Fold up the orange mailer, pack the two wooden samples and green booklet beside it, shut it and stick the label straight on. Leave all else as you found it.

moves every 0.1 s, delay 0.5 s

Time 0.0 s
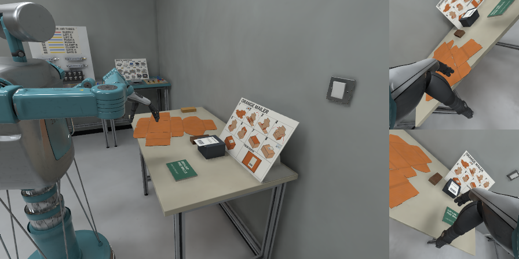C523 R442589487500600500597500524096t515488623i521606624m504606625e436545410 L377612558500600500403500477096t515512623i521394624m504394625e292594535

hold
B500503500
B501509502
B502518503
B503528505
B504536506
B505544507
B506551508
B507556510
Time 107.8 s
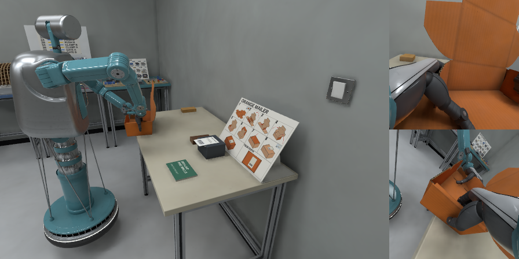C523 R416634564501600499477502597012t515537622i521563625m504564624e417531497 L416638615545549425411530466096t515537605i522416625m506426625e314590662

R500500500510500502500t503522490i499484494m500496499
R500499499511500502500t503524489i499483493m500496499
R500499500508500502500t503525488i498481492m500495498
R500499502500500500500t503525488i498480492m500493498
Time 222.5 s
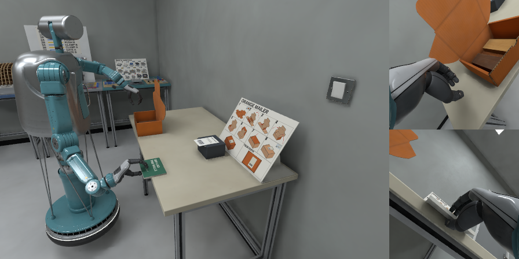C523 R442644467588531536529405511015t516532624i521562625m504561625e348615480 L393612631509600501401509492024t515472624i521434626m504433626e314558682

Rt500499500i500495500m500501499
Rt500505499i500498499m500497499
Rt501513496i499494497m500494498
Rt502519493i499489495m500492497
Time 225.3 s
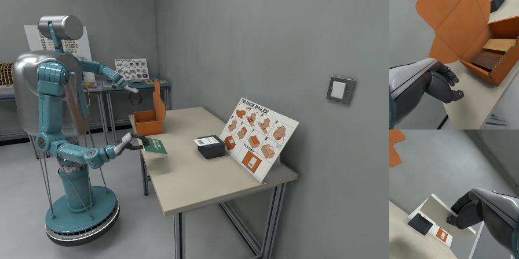C523 R445614474585539535536408515003t515537624i521555625m504555625e331614478 L393612631509600501401509492024t515472624i521434626m504433626e314558682

hold
R501498500
R502495499500501501500
R505489499e498496488
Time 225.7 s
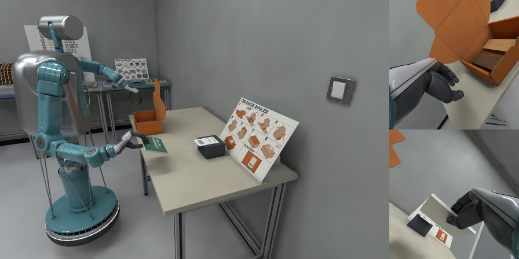C523 R445613474585539535536408515003t515537624i521555625m504555625e331614478 L393612631509600501401509492024t515472624i521434626m504433626e314558682

R507484500499501501500e496493480
R508479501499502502500e496491473
R509476502499503502500e496487467
R510474503499503502500e498482460
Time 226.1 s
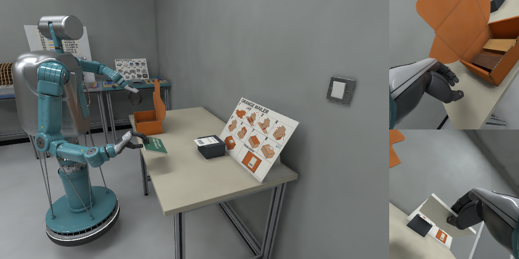C523 R445612474585539535536408515003t515537624i521555625m504555625e331614477 L393612631509600501401509492024t515472624i521434626m504433626e314558682

R510472503499503502500e501477456
R509472505499502503500e505472454
R509472508499502504500e510468454
R510471512499502504500
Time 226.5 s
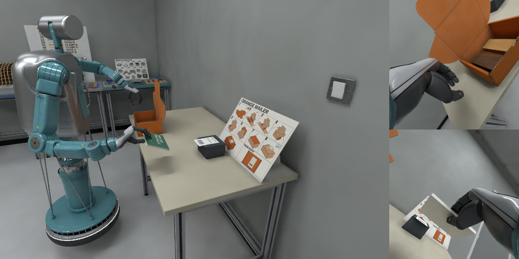C523 R449604474585542532539409515003t515537624i521555625m504555625e330610466 L393612631509600501401509492024t515472624i521434626m504433626e314558682

R510471516499502504500e521465462
R509474521498501505500e524470472
R507482526498500506500e525480484
R504489532498498507500e524492494
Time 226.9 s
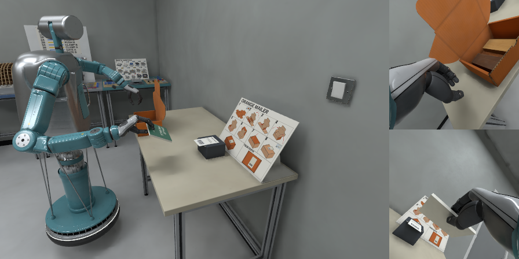C523 R453592476584547528545412515003t515537624i521555625m504555625e332599447 L393612631509600501401509492024t515472624i521434626m504433626e314558682

R499499538498496507500e521504504
R493510543497494507500e515514512
R487518544497492506500e507519516
R481523540498491506500e499518516
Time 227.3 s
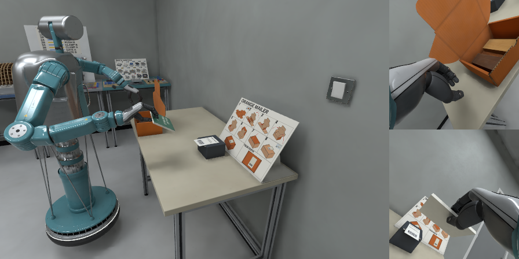C523 R456583484581553525551415516003t515537624i521555625m504555625e342586434 L393612631509600501401509492024t515472624i521434626m504433626e314558682

R479523534498491505500e493514512
R481520524499492503500e492509508
R487513515499495502500t501516494m500490494e494504503
R494506506500498501500e497501501
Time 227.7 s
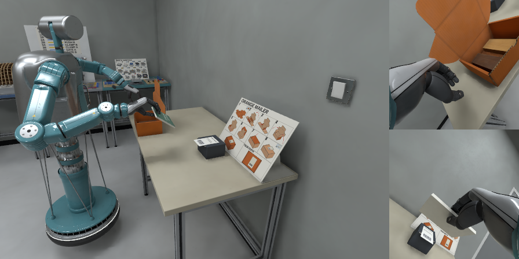C523 R453588504571563530558422525003t515537624i521555625m504555625e348591438 L393612631509600501401509492024t515472624i521434626m504433626e314558682

R499501501500499500500e500499499
R500500499e500499499
hold
hold
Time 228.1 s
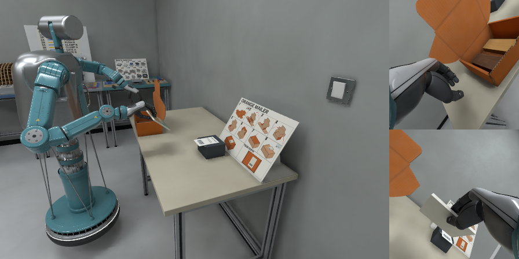C523 R446595513566567535559426531003t515537624i521555625m504555625e346595442 L393612631509600501401509492024t515472624i521434626m504433626e314558682

Re502497497
Re505492492
Re507487488
Re508484487
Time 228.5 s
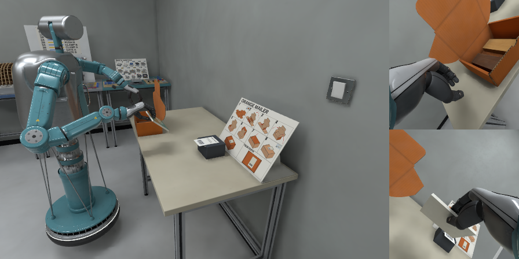C523 R446595513566567535559426532002t515537624i521555625m504554625e345595442 L393612631509600501401509492024t515472624i521434626m504433626e314558682

Re509484488
Re509484488
Re510483489
Re510482489
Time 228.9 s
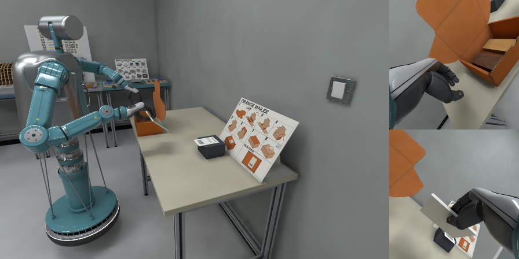C523 R446596513565567535559426532002t515537624i521555625m504554625e347592439 L393612631509600501401509492024t515472624i521434626m504433626e314558682

Re511481490
Re512480490
Rt500516494m501490495e513479490
Re515478492
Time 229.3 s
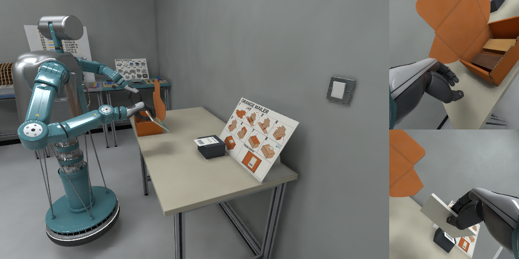C523 R446595513566567535559426532002t515537624i521555625m504554625e351585434 L393612631509600501401509492024t515472624i521434626m504433626e314558682

Re516475492
Re517474493
R500500500e518474495
Re518474496
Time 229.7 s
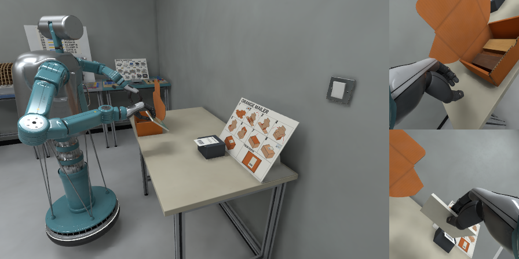C523 R446596513566567535559426532002t515537624i521555625m504554625e356577430 L393612631509600501401509492024t515472624i521434626m504433626e314558682

Re518474498
Re516476499
Re513481500
Re510486501
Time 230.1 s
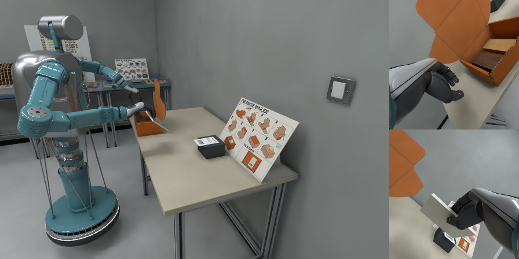C523 R445596513566567535559426532003t515537624i521555625m504554625e363567427 L393612631509600501401509492024t515472624i521434626m504433626e314558682

Re509487501
hold
R499501503e505498502
R496504513501500499500
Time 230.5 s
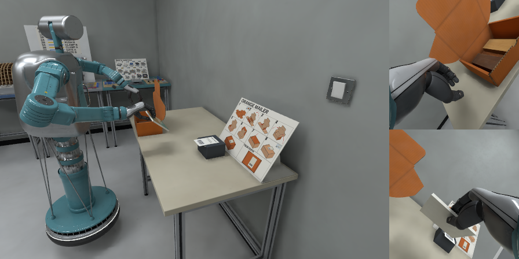C523 R445596513566567535559426532003t515537624i521555625m504554625e369557427 L393612631509600501401509492024t515472624i521434626m504433626e314558682

R493506525502501498500
R487510539502501498500
R484511548502501497500
R481510552502501496500e503562536
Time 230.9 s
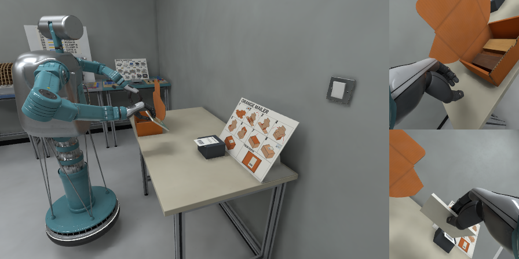C523 R445596513565567535559426532003t515537624i521555625m504554625e372554427 L393612631509600501401509492024t515472624i521434626m504433626e314558682

R478507552502502497500e502556541
R475504551502502497500e500551545
R474502551502502498500e497547549
R474501551501503499500t499516494i500490495e495543555
